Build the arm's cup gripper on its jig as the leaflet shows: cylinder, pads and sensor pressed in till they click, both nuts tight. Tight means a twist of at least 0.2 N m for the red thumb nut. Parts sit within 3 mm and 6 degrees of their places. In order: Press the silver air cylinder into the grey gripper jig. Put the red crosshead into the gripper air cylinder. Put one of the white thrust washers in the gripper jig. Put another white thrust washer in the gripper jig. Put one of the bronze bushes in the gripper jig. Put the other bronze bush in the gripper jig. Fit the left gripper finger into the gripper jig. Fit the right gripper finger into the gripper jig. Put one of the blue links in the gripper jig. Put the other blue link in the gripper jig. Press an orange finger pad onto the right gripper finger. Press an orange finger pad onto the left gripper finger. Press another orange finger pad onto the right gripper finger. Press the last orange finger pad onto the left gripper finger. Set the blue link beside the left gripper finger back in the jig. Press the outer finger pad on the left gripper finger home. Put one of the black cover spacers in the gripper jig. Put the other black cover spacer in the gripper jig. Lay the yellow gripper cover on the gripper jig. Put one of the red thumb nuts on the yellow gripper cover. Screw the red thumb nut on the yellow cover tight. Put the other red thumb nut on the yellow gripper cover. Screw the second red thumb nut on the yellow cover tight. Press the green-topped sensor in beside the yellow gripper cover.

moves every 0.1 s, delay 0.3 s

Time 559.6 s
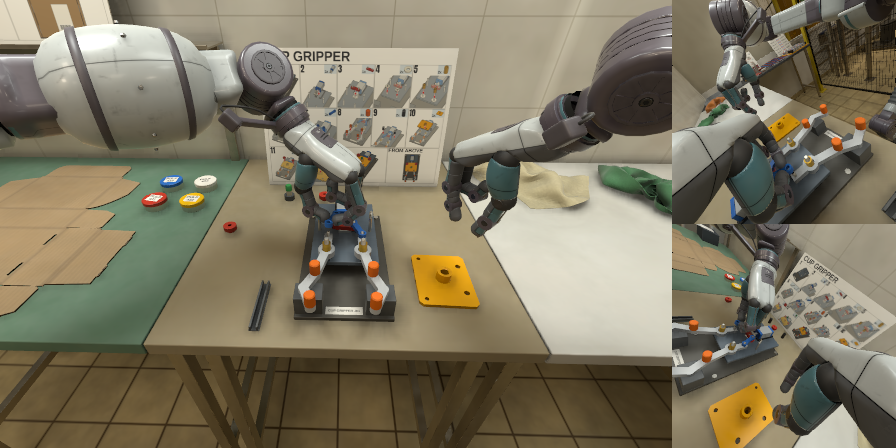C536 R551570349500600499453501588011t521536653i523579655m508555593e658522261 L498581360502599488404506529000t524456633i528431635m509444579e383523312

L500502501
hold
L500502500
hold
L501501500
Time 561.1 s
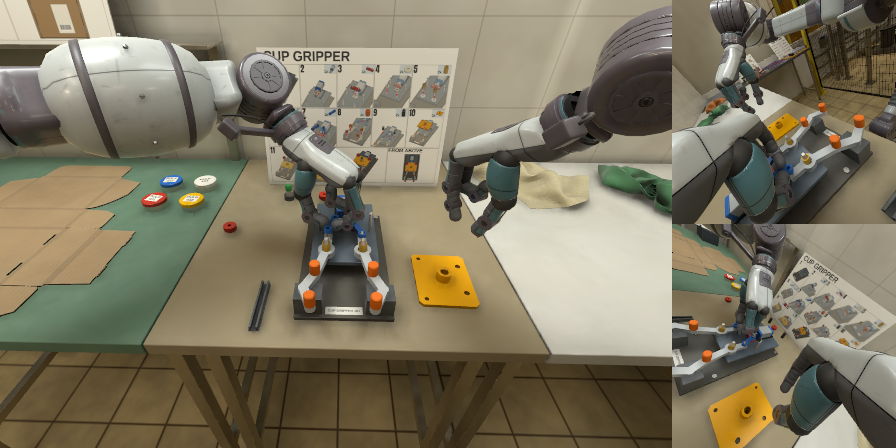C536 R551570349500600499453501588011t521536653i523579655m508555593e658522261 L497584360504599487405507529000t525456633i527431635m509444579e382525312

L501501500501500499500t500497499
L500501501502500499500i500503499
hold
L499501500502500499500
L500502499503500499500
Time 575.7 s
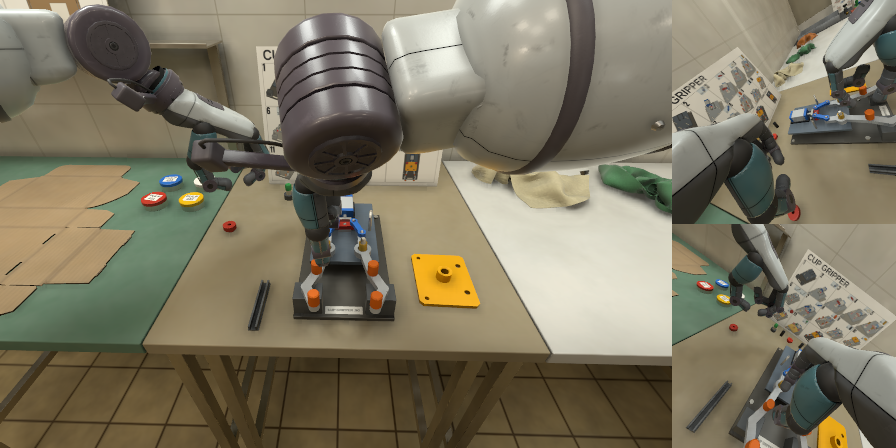C536 R495572339501600499496501600013t521535653i523582655m509555592e611503306 L456570371499600500416499445007t524462633i526422636m508446593e352509280

R512501559501479501500e509518499
R511500559501480502500e504517502
R511501559501480502500e496517507
R511501560501479501500 Le499503500
R511501560501479501500
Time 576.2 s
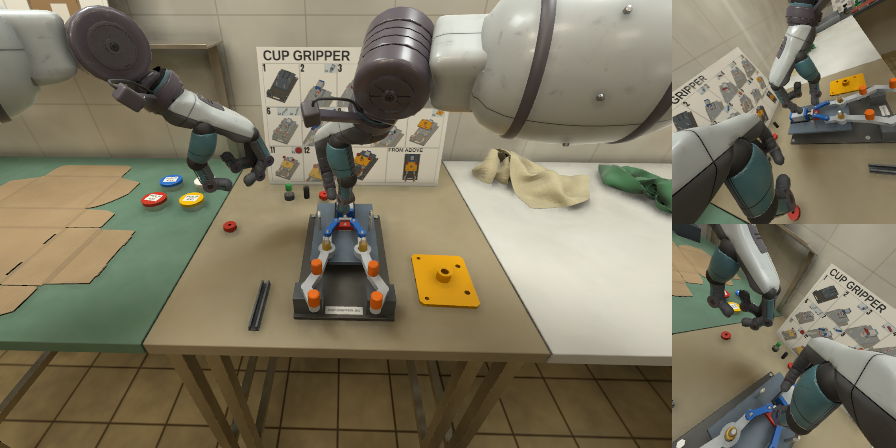C536 R501572370502600499459502591013t521535653i523582655m509555592e619512303 L456570371499600500416499445007t524462633i526422636m508446593e352509280

R510503558500480501500
R509511549501484501500
R507519536501488500500
R504522520501493500500e488514508
R501518507e496507503
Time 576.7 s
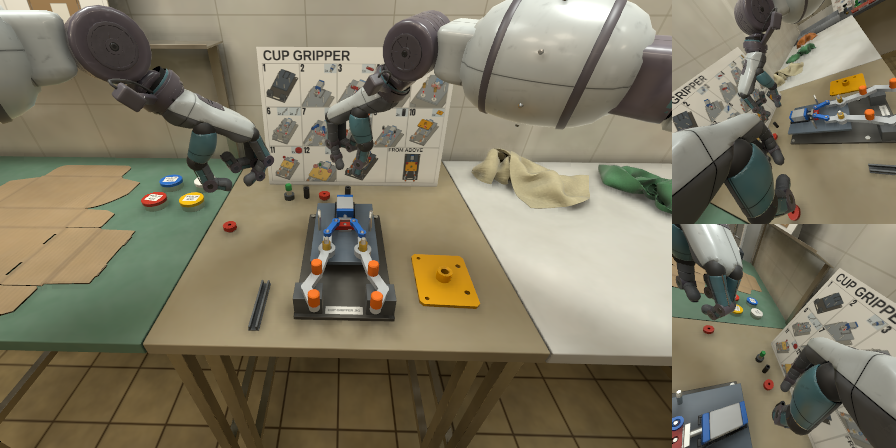C536 R507572401501600498427502569013t521535653i523582655m509555592e612522310 L456570371499600500416499445007t524462633i526422636m508446593e352510280

R501510500
R500504499
R500500500
hold
R500501500
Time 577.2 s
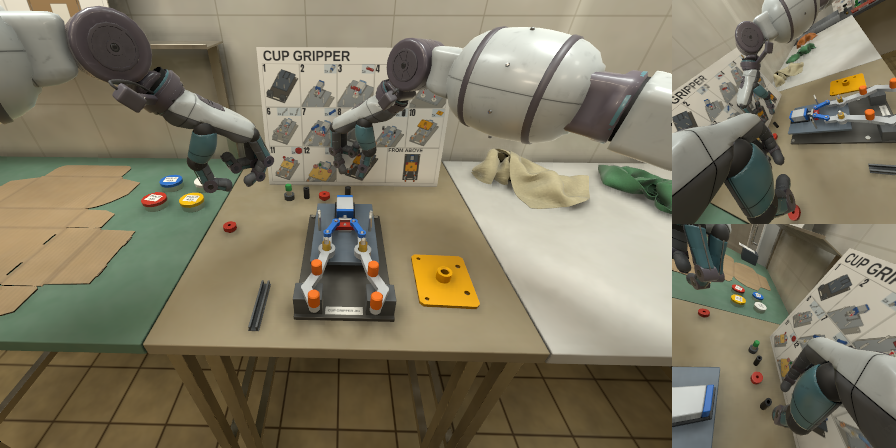C536 R509582412500600499420501560013t521535653i523582655m509555592e606530314 L456570371499600499416499445007t524462633i526422636m508446593e352510281

R498506497
R496513495
R496518495
R497519495
R498517497
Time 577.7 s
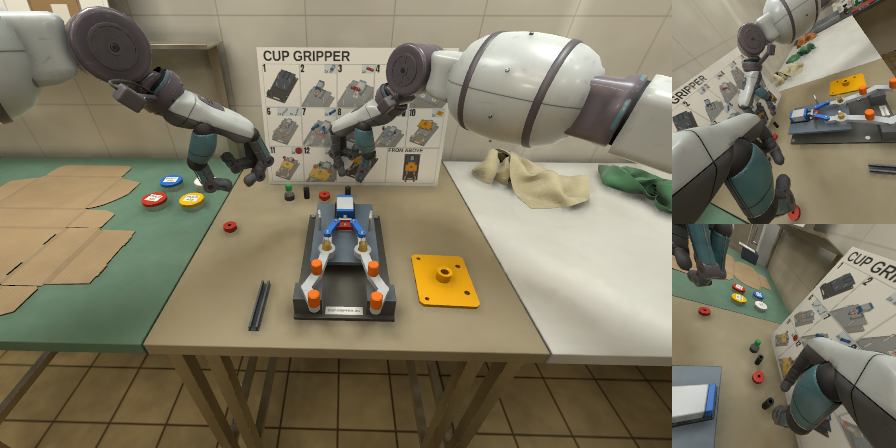C536 R508584411500600499420501560013t521535653i523582655m509555592e606531314 L456570371499600499416499445007t524462633i526422636m508446593e352510281

R499513499
R499507500
hold
hold
Rt500505500i500496500
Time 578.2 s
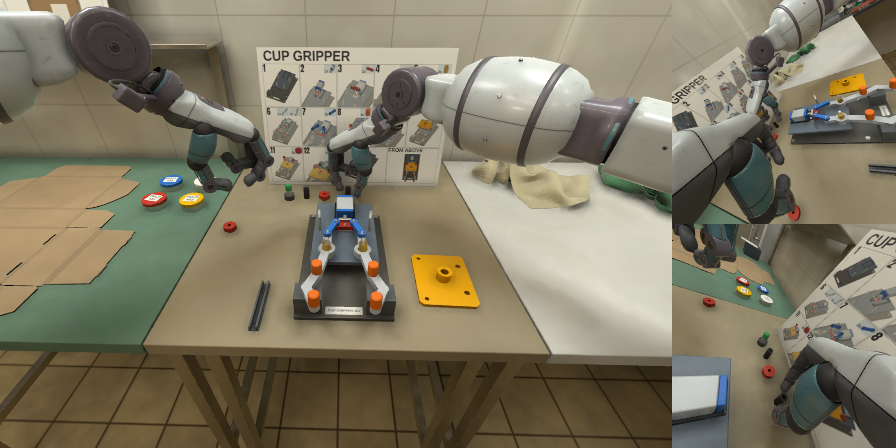C536 R507592409500600499420501560013t521535653i523582655m509555592e607535314 L456570371499600499416499445007t524462633i526422636m508446593e352510281

Rt500506500i500495500
Rt500506500i500495500
Rt500505500i500495500
Rt500505500i501495500
Rt500505500i501495500
Rt500501499i500498499
